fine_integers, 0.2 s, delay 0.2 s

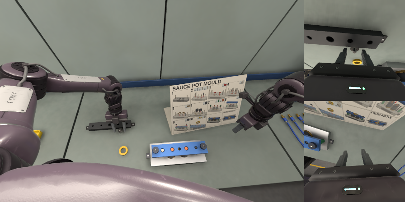R 451 -330 1033, 0 0 -100, 65 -76 0, 44. L 375 260 891, -41 -13 -90, 29 -96 0, 46. Base. Camera 127 15 1584, 57 13 -81, 21 -98 0
45115,-33035,103315,-29463,-10807,31,4386,37526,26038,89128,29701,4376,-6661,4577,0,0,0

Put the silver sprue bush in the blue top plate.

45167,-33034,103293,-29458,-10806,36,4386,37574,26047,87949,29702,4376,-6600,4577,0,1,0
